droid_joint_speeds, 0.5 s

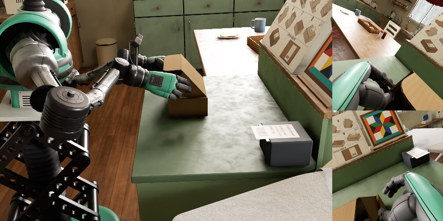R joints 51 70 -66 144 1 -71 148, 476 -148 129, 62 56 -54, 69 -72 4, 31, tips 15 24 124, 24 69 125, 6 70 125, -10 40 66, -22 39 59. L joints 8 21 -30 129 -26 -63 119, 523 95 96, 73 -55 -40, -60 -80 1, 0, tips 17 -38 124, 25 -54 127, 6 -52 125, -10 -43 56, -22 -41 51. Torso joints 245. Base. Camera 230 -1260 567, 16 90 -42, 98 -19 -5

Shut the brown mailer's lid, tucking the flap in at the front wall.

[0.40, 0.01, 0.21, -0.07, 1.01, -0.02, -0.85, 0.52, 0.000, -0.019, -0.001, 0.001, 0.020, 0.000, 0.000, 0.021, -0.001, 0.000, 0.000, 0.000, 0.000, 0.000, 0.000, 0.00, 0.00, 0.00, 0.00, 0.00, 0.00, 0.00, 1.00, 0.000, 0.000, 0.000, 0.000, 0.000, 0.000, 0.000, 0.000, 0.000, 0.000, 0.000, 0.000, 0.000, 0.000, 0.000, 0.000, 0.000, 0.000, 0.000]
